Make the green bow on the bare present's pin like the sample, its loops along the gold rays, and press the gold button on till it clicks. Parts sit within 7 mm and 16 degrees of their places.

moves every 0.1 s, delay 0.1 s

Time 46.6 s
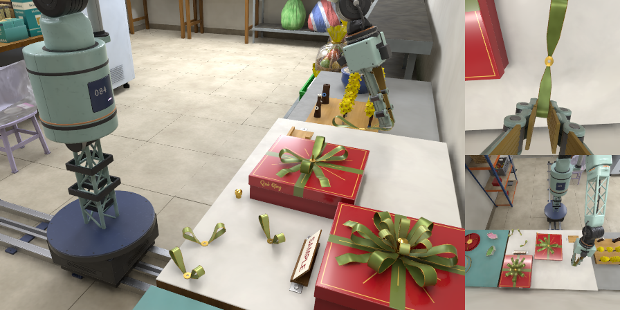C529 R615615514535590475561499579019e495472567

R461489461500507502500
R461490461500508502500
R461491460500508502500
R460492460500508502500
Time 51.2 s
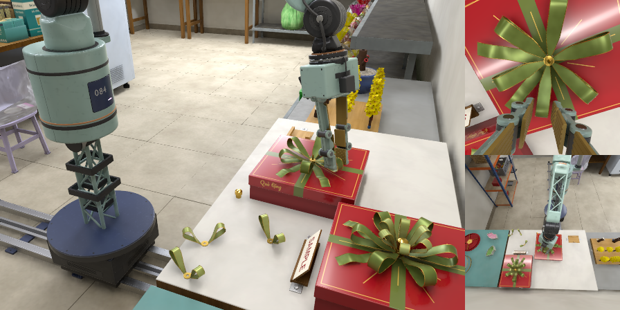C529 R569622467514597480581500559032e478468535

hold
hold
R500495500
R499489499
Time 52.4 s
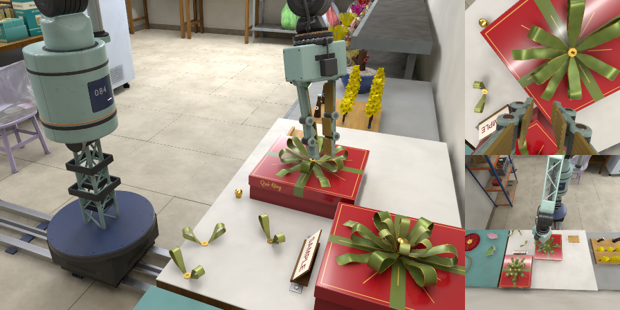C529 R552610454510596474594499535033e467456530

R458503468497520501540
R459504469497520501540
R459506469497520501540
R458506468497519501530
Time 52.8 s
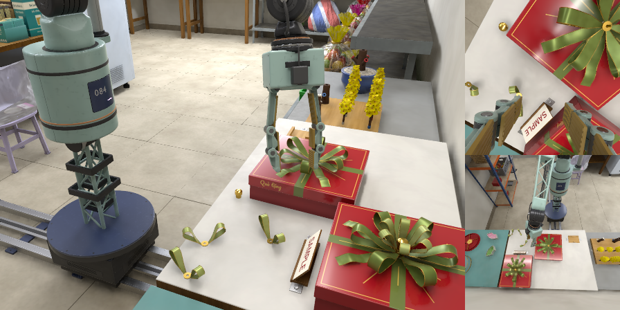C529 R537611443504595469599499510081e462455526

R458507469497519502500
R459508469497519502500
R459509469496519502500
R460510469496519502500
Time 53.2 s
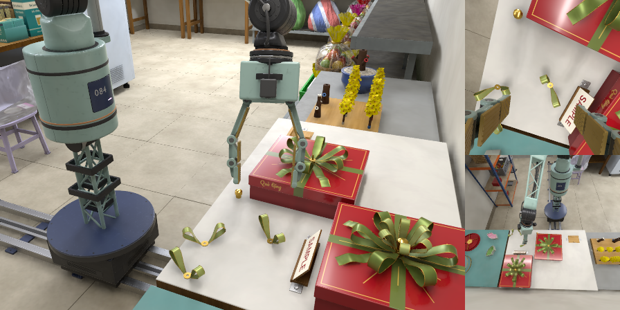C529 R519613429495594467598499482111e457457518

R460511469497519502500
R460513469497519502500
R460515469497519502500
R462517471497519502500
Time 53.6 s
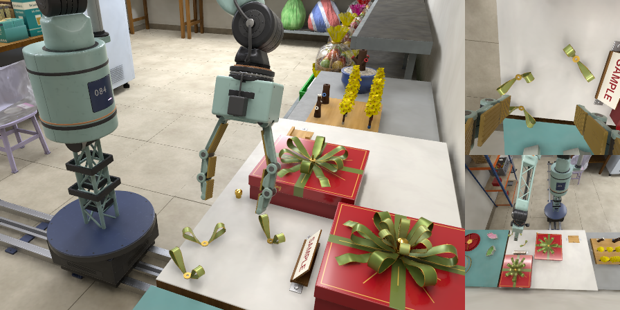C529 R502618416484593467590500456111e453463509

R464521472497519503500
R469523476497517503500
R479519483497512502500
R488514490498508502500
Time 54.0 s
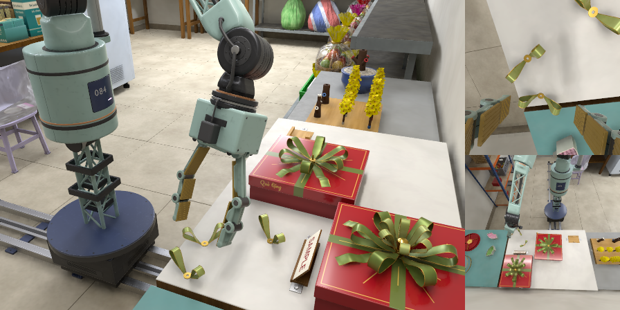C529 R487626404473592470574500433111e450474499

R495506495
hold
R500500500
hold
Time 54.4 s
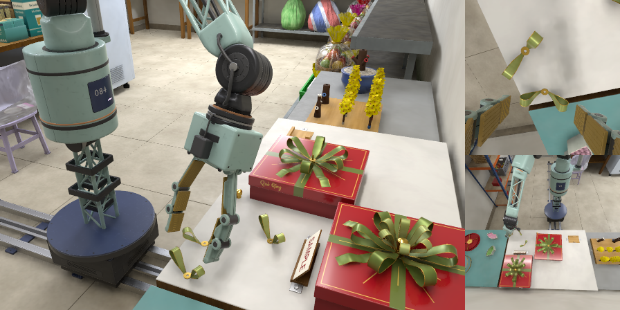C529 R483630402469591471569501428111e450479497

hold
hold
R499506498
R497513495500501500496
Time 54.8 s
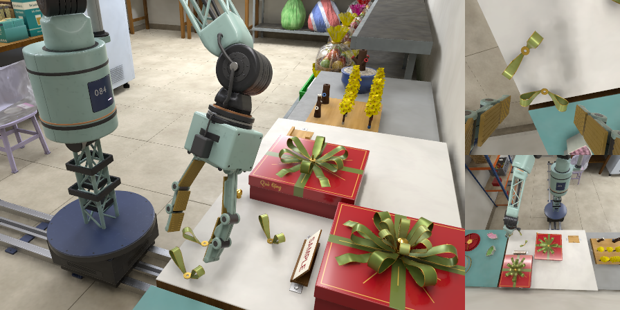C529 R484630402469591471569500428111e451479497

R494521492
R493522491499501499500
R494518494
R496510497
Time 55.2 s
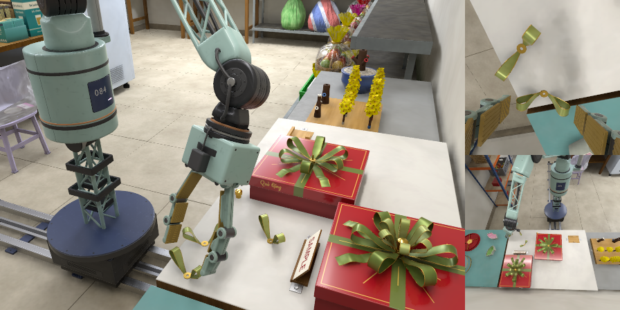C529 R481637399469591471568500427111e450485494

R499504500
R500502500
hold
R500499500500500500481
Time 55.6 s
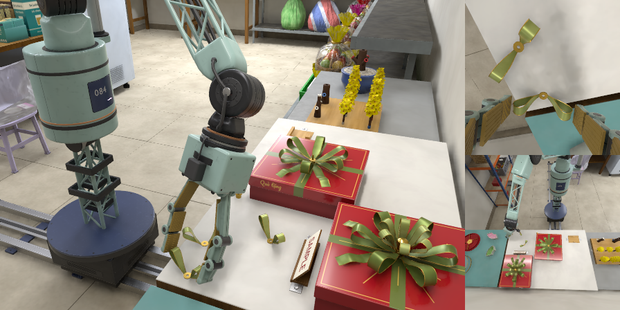C529 R481640398470591470568499427107e450487493

hold
hold
hold
hold
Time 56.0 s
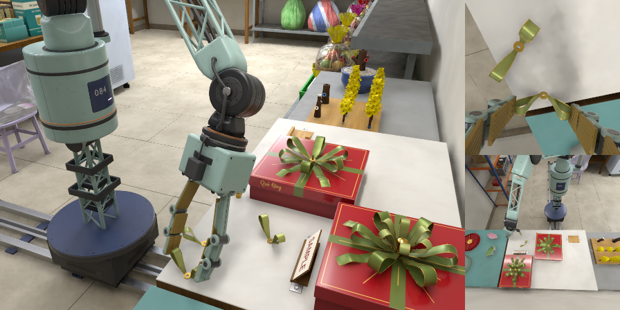C529 R481640398470591470568499427091e450486493

hold
hold
R500495501
R502488502
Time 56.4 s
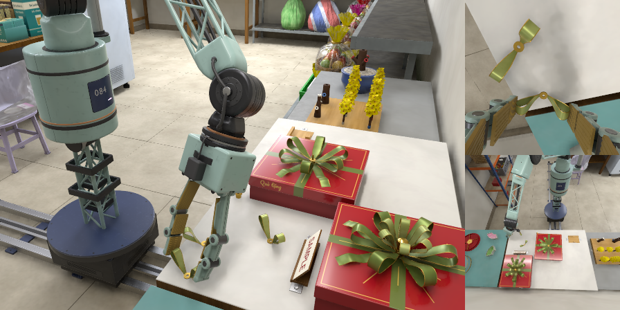C529 R481640398470591471568499427089e450486493

R508477508500498500500
R515469516501497500500
R523466526500496501500
R529469532500495501500
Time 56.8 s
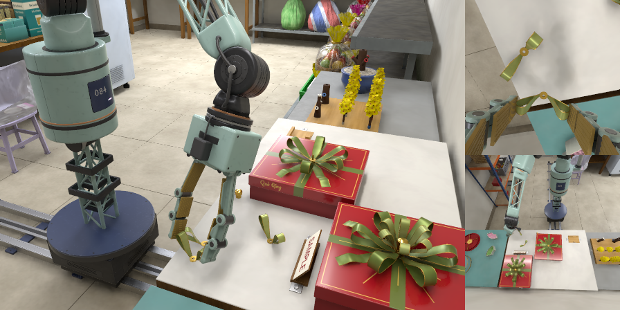C529 R485630403471591470571499429088e450479497

R533474537501495501500
R534477538501496500500
R535481539501496500500
R536482540501495501500
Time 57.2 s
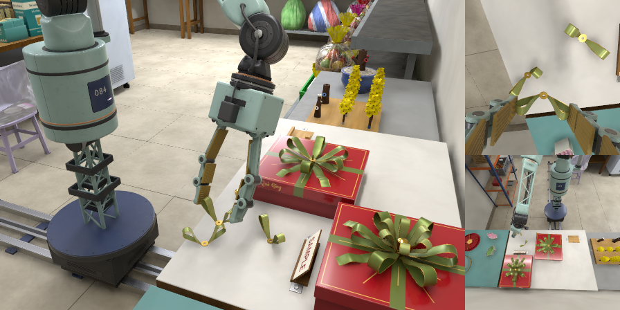C529 R498619418473590467576498435088e456467509

R536483540501495501500
R536485540501496500500
R537487541501496500500
R537488542501495500500
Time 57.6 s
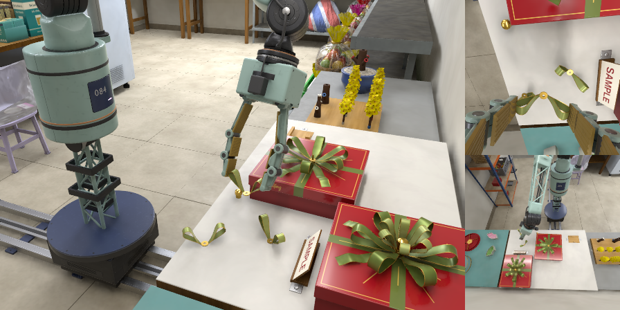C529 R514612436475590465580499440088e463461521

R537489542501495500500
R536490541501495500500
R537491541501495500500
R538492541501495500500
